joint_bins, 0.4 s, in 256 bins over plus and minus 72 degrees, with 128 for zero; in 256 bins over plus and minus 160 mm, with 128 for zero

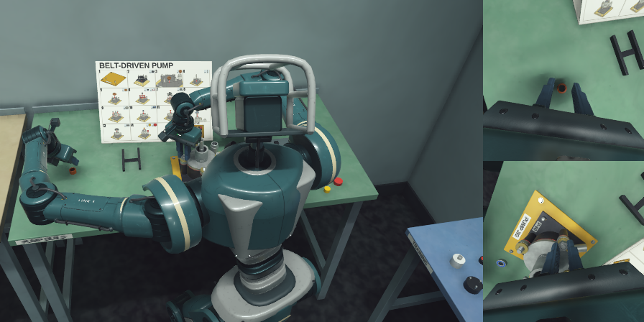R joints 100 16 -101 98 -81 81 -41, 419 -5 102, 0 0 -100, 86 52 0, 16. L joints 79 50 -85 64 -75 61 -43, 623 326 56, 33 -38 -86, -76 -65 0, 34. Torso joints 349. Base. Camera -550 465 1082, 59 -44 -68, -54 -84 7

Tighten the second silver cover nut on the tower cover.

132 128 124 129 131 124 210 19 128 128 128 128 128 128 128 79 128 128 128 128
